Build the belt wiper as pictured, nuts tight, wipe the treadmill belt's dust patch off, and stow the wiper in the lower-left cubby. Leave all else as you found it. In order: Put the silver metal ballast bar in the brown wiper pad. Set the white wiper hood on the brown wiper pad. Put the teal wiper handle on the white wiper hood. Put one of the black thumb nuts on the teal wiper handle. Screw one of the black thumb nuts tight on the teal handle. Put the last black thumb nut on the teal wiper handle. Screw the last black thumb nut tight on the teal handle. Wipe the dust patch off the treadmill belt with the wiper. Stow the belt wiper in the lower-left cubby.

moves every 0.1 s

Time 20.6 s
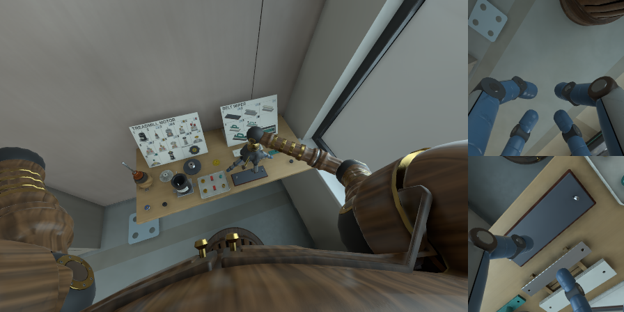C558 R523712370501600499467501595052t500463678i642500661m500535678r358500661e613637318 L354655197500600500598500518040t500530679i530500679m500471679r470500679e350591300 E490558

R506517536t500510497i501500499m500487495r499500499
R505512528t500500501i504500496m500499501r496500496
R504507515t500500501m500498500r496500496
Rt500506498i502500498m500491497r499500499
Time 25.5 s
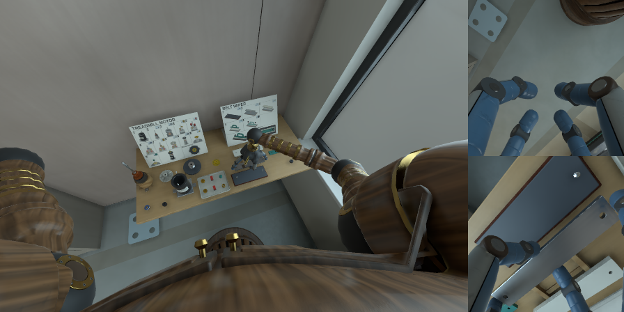C558 R523722375500600500468500595032t500475679i615500677m500527679r384500677e610638319 L354655197500600500598500518040t500530679i530500679m500471679r470500679e350591299 E490558

R488502467e498508490
R492501478
hold
R501499498
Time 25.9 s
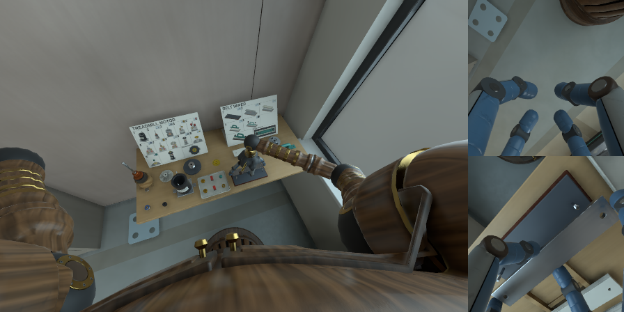C558 R520723367500600500469500595032t500475679i615500677m500527679r384500677e610641315 L354655197500600500598500518040t500530679i530500679m500471679r470500679e350592300 E490558

hold
R501498499
R504499496
R510503492501500501500
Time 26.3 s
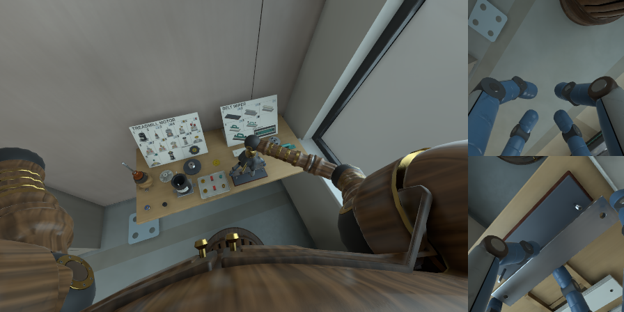C558 R521724366500600500469500595032t500475679i615500677m500527679r384500677e610641315 L354655197500600500598500518040t500530679i530500679m500471679r470500679e350591299 E490558

R513506491
R511506492
R507504495
hold
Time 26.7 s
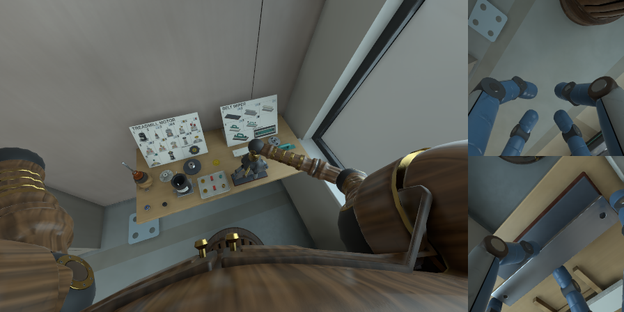C558 R524727364499600500469499595032t500475679i615500677m500527679r384500677e614642310 L354655197500600500598500518040t500530679i530500679m500471679r470500679e350591300 E490558

hold
hold
hold
hold
R501500499500500501500
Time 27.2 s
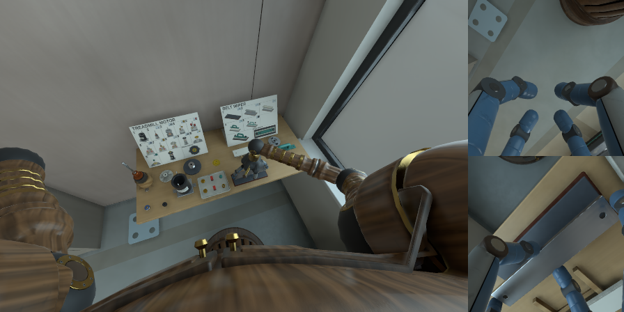C558 R524727364499600500469499595032t500475679i615500677m500527679r384500677e614642310 L354655197500600500598500518040t500530679i530500679m500471679r470500679e350591299 E490558

R501502499
R501503499
R501504499
R501507499
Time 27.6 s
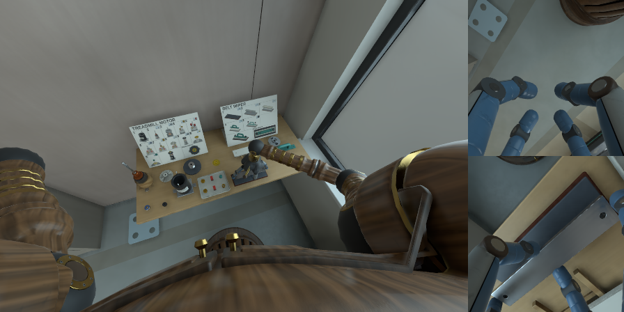C558 R524729364498600500469499595032t500475679i615500677m500527679r384500677e613642310 L354655197500600500598500518040t500530679i530500679m500471679r470500679e350591300 E490558

R501509499
R501511499
R501510499
R501506499
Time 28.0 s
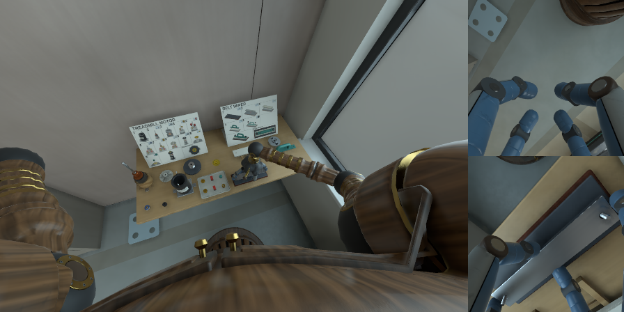C558 R524734364498600500469499595032t500475679i615500677m500527679r384500677e612644309 L354655197500600500598500518040t500530679i530500679m500471679r470500679e350592299 E490558

hold
hold
hold
R501499499t500507497m500489495
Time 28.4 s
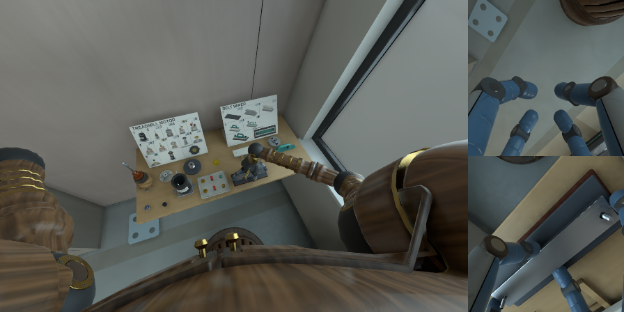C558 R524735364498600500469499595032t500475679i615500677m500527679r384500677e612644309 L354655197500600500598500518040t500530679i530500679m500471679r470500679e350591300 E490558

Rt500500501m500499500
Rt500499500m500501500
Rt500498499m500501499
Rt500497499m500503500
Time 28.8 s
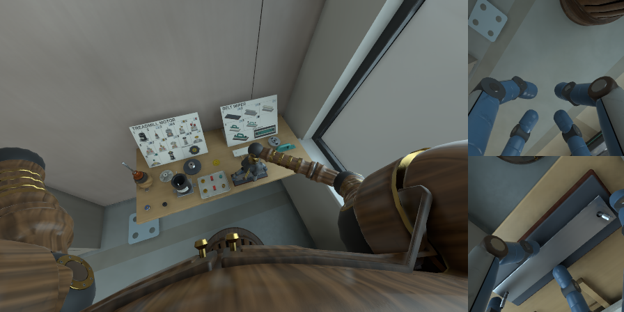C558 R524735364498600500469499595034t500474679i615500677m500528679r384500677e612644309 L354655197500600500598500518040t500530679i530500679m500471679r470500679e350592300 E490558

Rt500497500m500503500
Rt500492500i513500494m500507500r488500493
Ri517500491m500505500r483500491
Ri520500488r477500485
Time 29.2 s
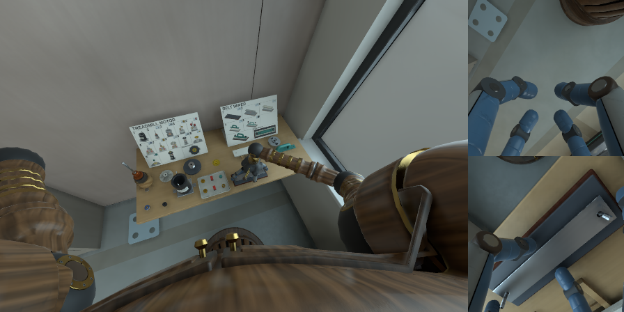C558 R524735364498600500469499595047t500467679i625500672m500534679r375500672e612644309 L354655197500600500598500518040t500530679i530500679m500471679r470500679e350592300 E490558

Ri516500489r483500488
Ri514500490r488500490
Ri509500493r493500494
Rr496500496
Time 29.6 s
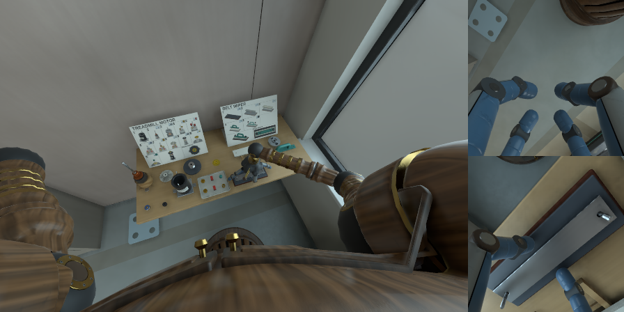C558 R524735364498600500469499595050t500465679i643500660m500535679r357500660e612644309 L354655197500600500598500518040t500530679i530500679m500471679r470500679e350592300 E490558

Ri502500498r497500498
hold
R501492499t500494500i501500499m500506500
R501478499t500489500m500512500
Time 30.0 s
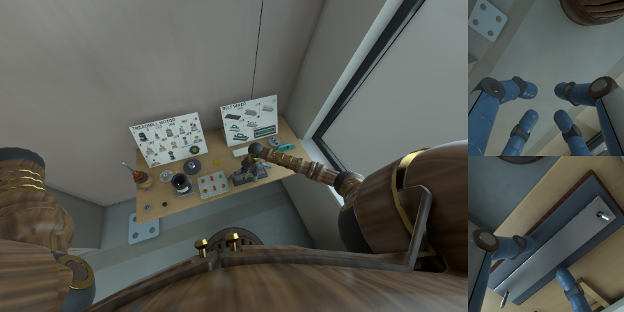C558 R524734364498600500469499595052t500464679i645500658m500536679r353500657e612644309 L354655197500600500598500518040t500530679i530500679m500471679r470500679e350592300 E490558

R501467501t500489500e507490508
R500461503e506488511
R499465513e500489516
R496477528e490490524
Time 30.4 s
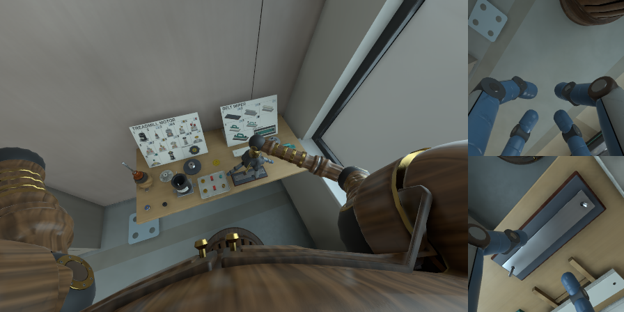C558 R524719367498600501469499595073t500453679i646500658m500546679r354500657e615639313 L354655198500600500598500518040t500530679i530500679m500471679r470500679e350592300 E490558

R494488541e482490530
R492497547500500499500e477490532
R493502548e475490531
R493503549e474489530
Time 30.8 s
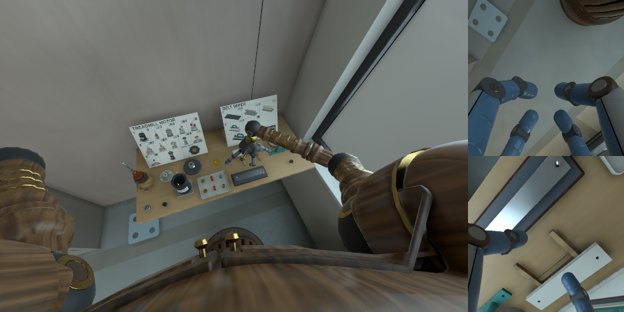C558 R521717386500600499469501595074t500453679i646500658m500547679r354500657e606635326 L354655197500600500598500518040t500530679i530500679m500471679r470500679e350592299 E490558

R494502545501499500500e475489528
R495501537e478490523
R498501525
R500500510
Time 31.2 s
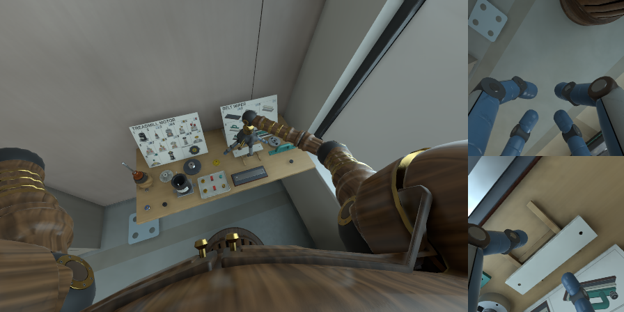C558 R518717402500600499468501595074t500453679i646500658m500547679r354500657e597630336 L354655197500600500598500518040t500530679i530500679m500471679r470500679e350592299 E490558

R502500501501500500500
hold
hold
hold
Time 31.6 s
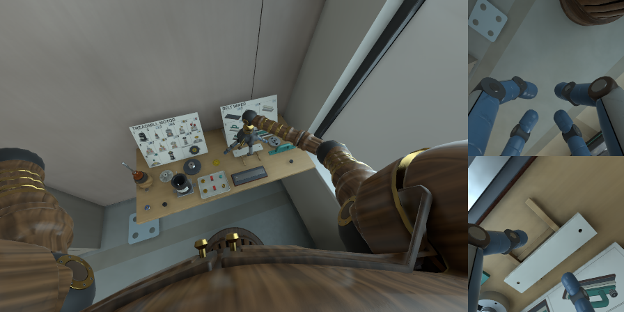C558 R518717403500600500468500595074t500453679i646500658m500547679r354500657e596630336 L354655197500600500598500518040t500530679i530500679m500471679r470500679e350592299 E490558

R505508509
R510517518
R513522522
R512524520
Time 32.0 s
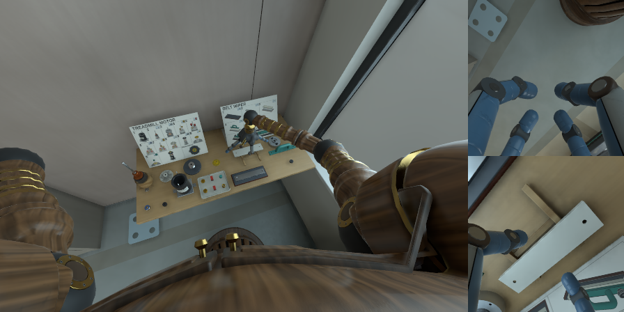C558 R521724410500600499468501595074t500453679i646500658m500547679r354500657e593630338 L354655197500600500598500518040t500530679i530500679m500471679r470500679e350592299 E490558

R509523513
R505521506
R502520501e491503501
R501518499
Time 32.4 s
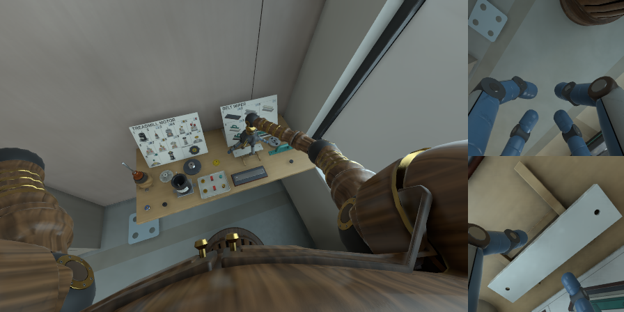C558 R523734414500600499468501595074t500453679i646500658m500547679r354500657e588632338 L354655197500600500598500518040t500530679i530500679m500471679r470500679e350592299 E490558

R501510499
R501503499
hold
hold
Rt500503500m500497500
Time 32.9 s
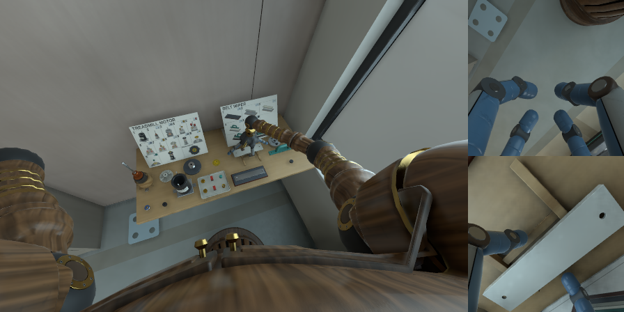C558 R523737414500600500468500595074t500453679i646500658m500547679r354500657e587633338 L354655197500600500598500518040t500530679i530500679m500471679r470500679e350591299 E490558

Rt500505500m500495500
Rm500495500
Rt500505500m500495500
Rt500505500m500495500
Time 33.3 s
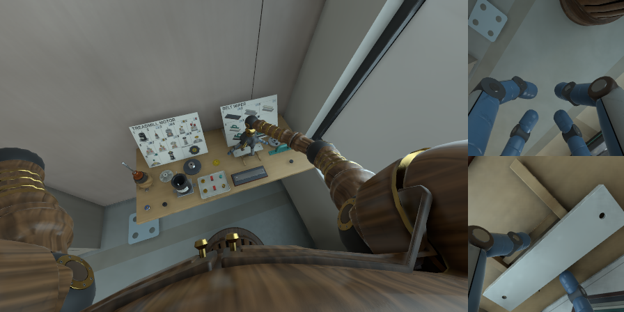C558 R524737414500600500468500595064t500458679i646500658m500541679r354500657e587633338 L354655197500600500598500518040t500530679i530500679m500471679r470500679e350591299 E490558

Rt500505500m500495500
Rt500505500m500495500
Rt500505500m500495500
Rt500505500m500495500
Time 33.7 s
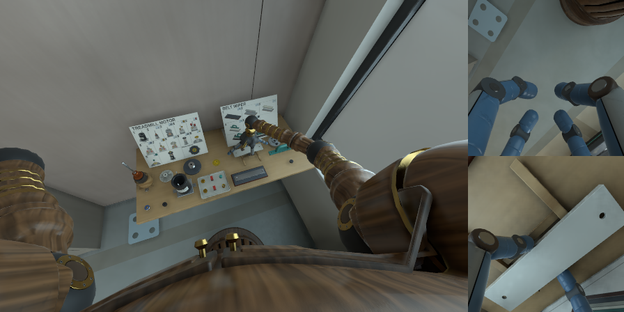C558 R524737414500600500468500595053t500464679i646500658m500537679r354500657e587633338 L354655197500600500598500518040t500530679i530500679m500471679r470500679e350591299 E490558

Rt500502499m500495498
Rt500507496i495500504m500487494r504500503
Rt500513493i493500506m500480490r508500507
Rt500514494i492500506m500480491r508500506
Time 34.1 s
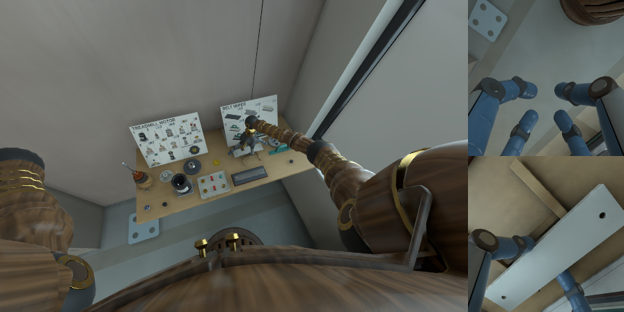C558 R524737414500600500468500595049t500465678i641500662m500534678r359500662e587633338 L354655197500600500598500518040t500530679i530500679m500471679r470500679e350591299 E490558

Rt500514494i492500506r508500506
Ri492500506r508500506
Ri492500505r508500505
Ri492500505r508500505
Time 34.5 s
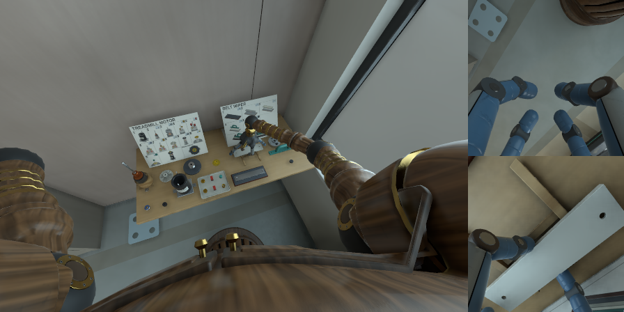C558 R524737414500600500468500595049t500465678i631500669m500534678r369500669e587633338 L354655197500600500598500518040t500530679i530500679m500471679r470500679e350591299 E490558

Ri492500505r508500505
Ri492500505r508500505
Ri491500505r509500505
Ri492500504
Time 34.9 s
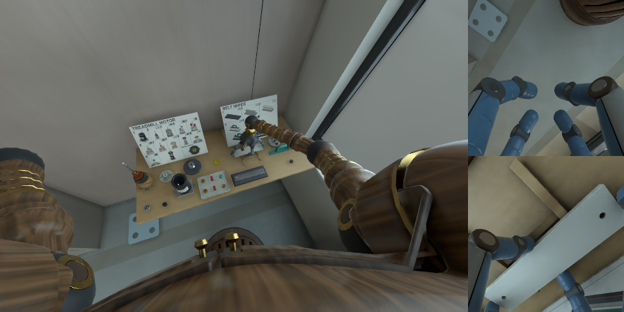C558 R524737414500600500468500595049t500465678i622500674m500534678r378500675e587633338 L354655197500600500598500518040t500530679i530500679m500471679r470500679e350591299 E490558

R501496499
R501484499i494500502r504500502
R501471498
R500464492
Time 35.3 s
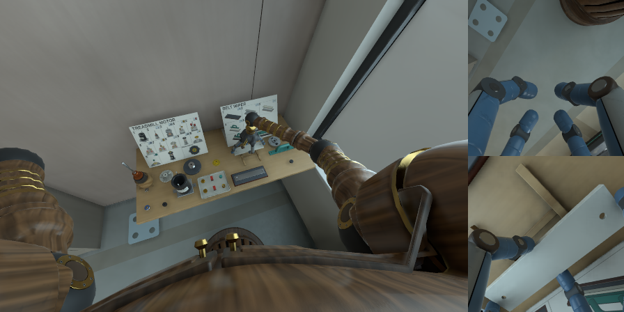C558 R523728413500600500468500595049t500465678i620500674m500534678r379500675e590631338 L354655197500600500598500518040t500530679i530500679m500471679r470500679e350591299 E490558

R499466482e517493498
R497479467e518500491
R495494454e516510482
R493502448e513516478
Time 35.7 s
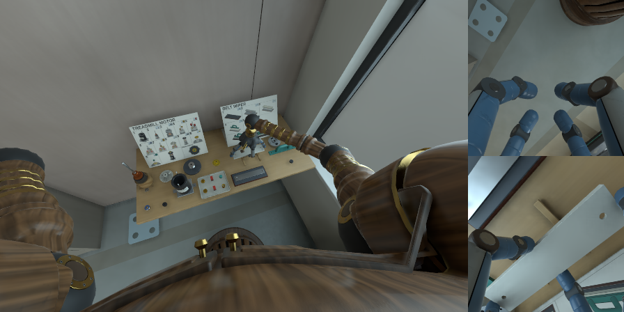C558 R521721398500600501468499595049t500465678i620500674m500534678r379500675e600632332 L354655197500600500598500518040t500530679i530500679m500471679r470500679e350592299 E490558

R493503448499501500500e511515478
R493503448e509514479
R493503449e508513480
R494504455
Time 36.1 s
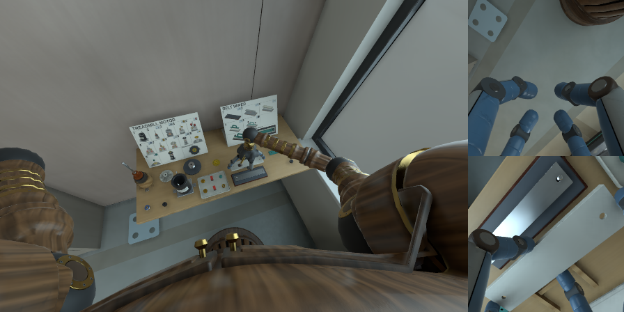C558 R519722378500600501469499595049t500465678i620500674m500534678r379500675e606639322 L354655197500600500598500518040t500530679i530500679m500471679r470500679e350592299 E490558

R496503465
R498501480498500499500
R500500493
R501500499499500500500
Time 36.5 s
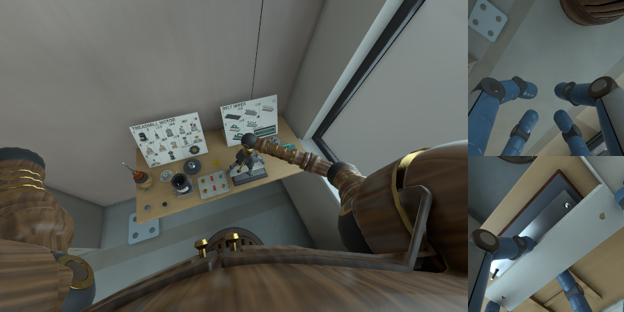C558 R517723369501600500469501595049t500465678i620500674m500534678r379500675e607641318 L354655197500600500598500518040t500530679i530500679m500471679r470500679e350591300 E490558

hold
R502500498
R506501495
R511503492
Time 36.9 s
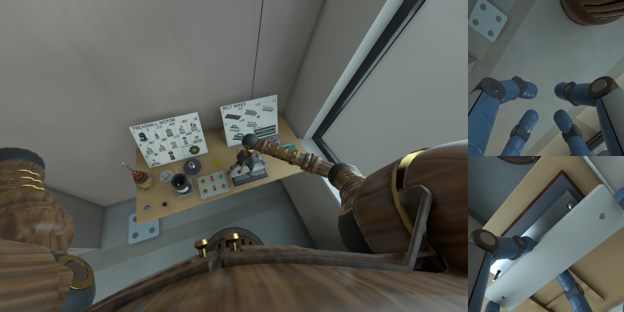C558 R519724368501600499469501595049t500465678i620500674m500534678r379500675e608641317 L354655197500600500598500518040t500530679i530500679m500471679r470500679e350591299 E490558

R513504491
R513504490
R511505492
R508506494
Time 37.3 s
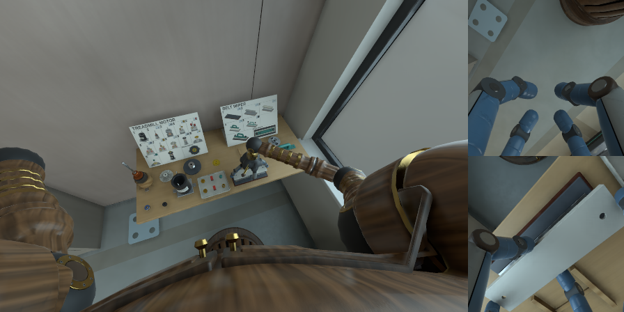C558 R523726364501600499469501595049t500465678i620500674m500534678r379500675e612642312 L354655197500600500598500518040t500530679i530500679m500471679r470500679e350591300 E490558

hold
hold
hold
R501501499501500499500
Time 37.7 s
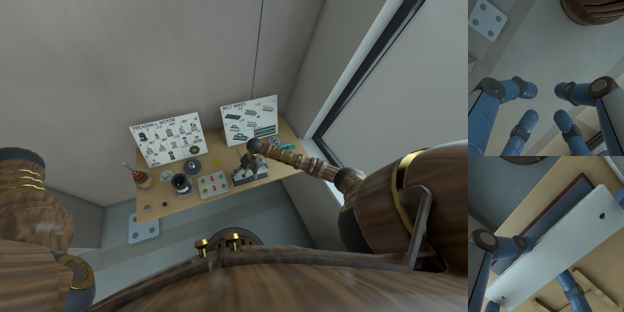C558 R524727364501600499469501595049t500465678i620500674m500534678r379500675e612642312 L354655197500600500598500518040t500530679i530500679m500471679r470500679e350591300 E490558

R501503499
R501504499
R501506499
R501509499
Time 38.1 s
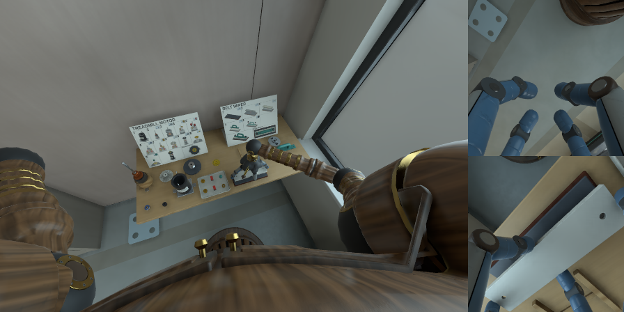C558 R524730364502600500469501595049t500465678i620500674m500534678r379500675e612642311 L354655197500600500598500518040t500530679i530500679m500471679r470500679e350591300 E490558

R501512499
R501513500
R501512500e497501501
R501507499
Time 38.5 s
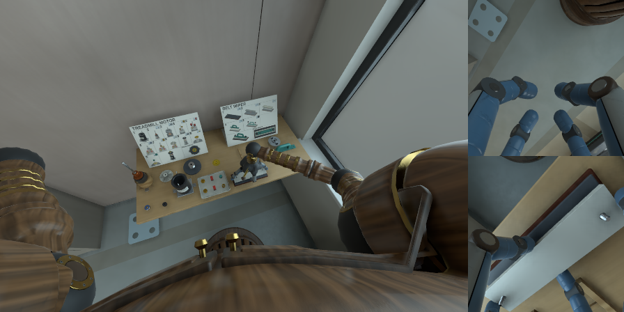C558 R524735364502600500469501595049t500465678i620500674m500534678r379500675e610644311 L354655197500600500598500518040t500530679i530500679m500471679r470500679e350592300 E490558

hold
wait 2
R501500499t500507497i498500501m500490496r502500501
Rt500501500i500500501m500499500r500500501
Rt500499500i499500500m500501500r501500500
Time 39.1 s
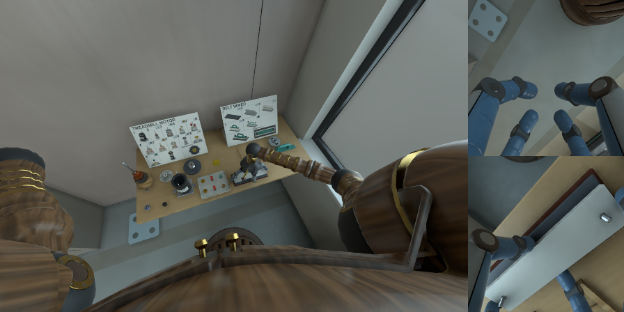C558 R524736364502600500469501595051t500465678i621500674m500535679r378500675e610644311 L354655197500600500598500518040t500530679i530500679m500471679r470500679e350592300 E490558

Rt500498500i499500500m500501500r501500500
Rt500498499m500502499
Rt500498499m500502499
Rt500495500i510500495m500506500r490500494
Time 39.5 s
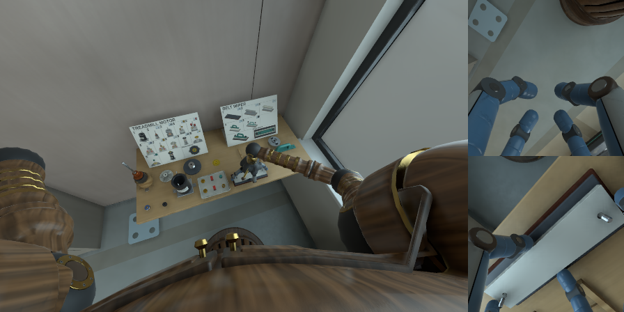C558 R524736364502600500469501595055t500462678i620500674m500537678r379500675e610644311 L354655197500600500598500518040t500530679i530500679m500471679r470500679e350592300 E490558

Ri514500492r484500490
Ri519500488r484500489
Ri516500489r486500490
Ri512500492r490500492
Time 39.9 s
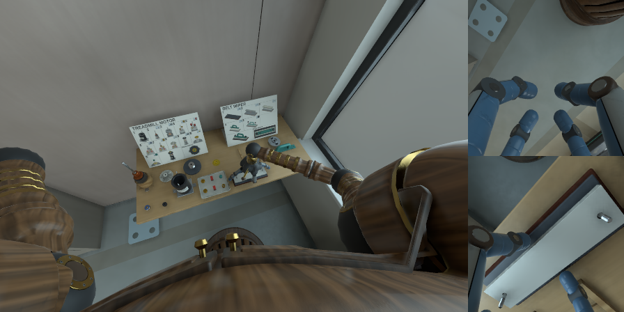C558 R524736364502600500469501595065t500458678i639500663m500542679r362500664e610644311 L354655197500600500598500518040t500530679i530500679m500471679r470500679e350592300 E490558

Rr493500495
Ri503500498r496500497
Ri501500499
hold
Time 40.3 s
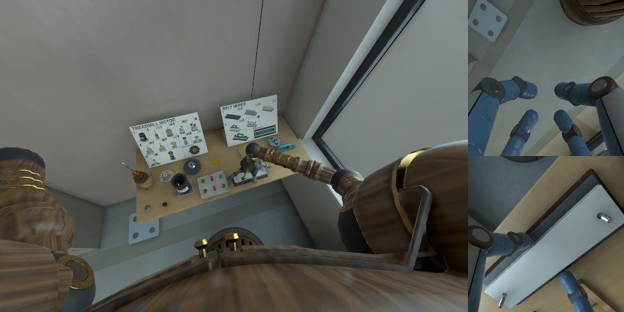C558 R524736364502600500469501595065t500458678i645500658m500542679r354500658e610644311 L354655197500600500598500518040t500530679i530500679m500471679r470500679e350592300 E490558

R501492499t500505500m500495500
R501478499t500509500i502500498m500490500
R502466500t500504499i502500498m500493498
R503460502t500500501i503500497m500499500r500500499
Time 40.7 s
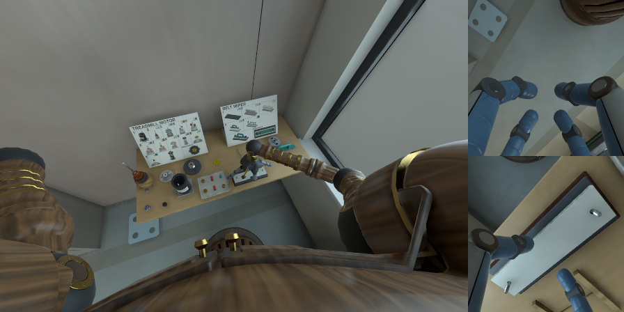C558 R524727364501600500469500595051t500465678i643500661m500535678r354500658e612642312 L354655197500600500598500518040t500530679i530500679m500471679r470500679e350592300 E490558

R511463507t500503501m500498501e512486508
R523471515t500508498i502500498m500490497r501500501e516483506
R534480523t500502500i504500496m500499501r497500497e519483503
R540488527t500504499i504500496m500496499e519484501
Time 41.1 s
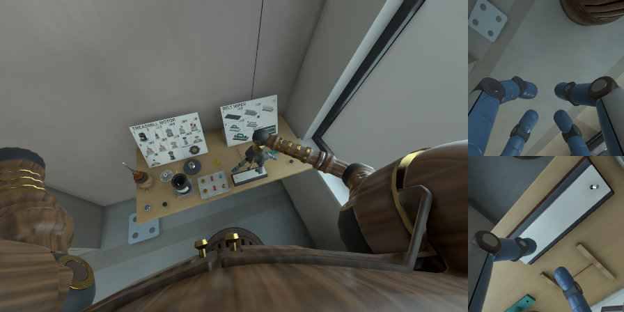C558 R533714371502600500469500595041t500469678i641500662m500530677r358500661e619635314 L354655197500600500598500518040t500530679i530500679m500471679r470500679e350592300 E490558

R542493528500500501500t500498501m500503502r496500496e518484499
R543494529i505500496r497500497
R542494528
R542494528500500500500r497500497
